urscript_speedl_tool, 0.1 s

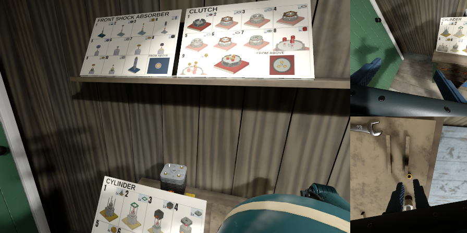R 518 627 443, 0 100 0, 100 0 2, 20. L -468 193 -46, -20 53 83, 91 41 -5, 110. Base. Head -50 17. Camera 692, 0 29 96, 100 0 0

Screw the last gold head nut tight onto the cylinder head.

speedl(in_tool([-0.005, 0.002, 0.058, 0.00, 0.03, -0.45]), a=5) # right
rq_move(208) # right
speedl(in_tool([0.000, 0.000, 0.000, 0.00, 0.00, 0.00]), a=5) # left
rq_move(0) # left
set_base([0.000, 0.000, 0.00])
set_head([0.00, 0.00])
